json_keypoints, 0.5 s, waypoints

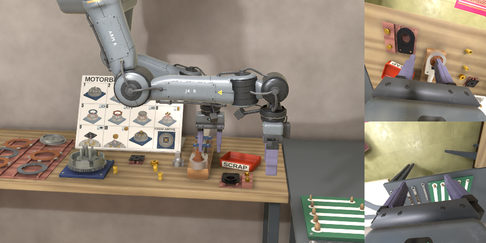R 505 -243 217, 0 0 -100, 0 100 0, 94. L 320 149 116, 0 0 -100, -100 1 0, 50. Base. Camera 425 -1711 775, -10 95 -29, 99 11 0
{"right": {"points": [505.0, -243.4, 336.8, 504.9, -300.3, 216.7, 504.9, -186.3, 216.8]}, "left": {"points": [320.2, 149.6, 236.4, 285.4, 149.4, 116.4, 355.5, 148.7, 116.5]}, "base": [0.0, 0.0, 0.000]}

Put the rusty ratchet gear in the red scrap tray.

{"right": {"points": [505.0, -243.4, 336.9, 505.0, -300.4, 216.9, 505.0, -186.4, 216.9]}, "left": {"points": [280.1, 165.5, 216.6, 245.0, 166.4, 96.6, 315.2, 165.2, 96.6]}, "base": [-0.1, 0.0, 0.000]}
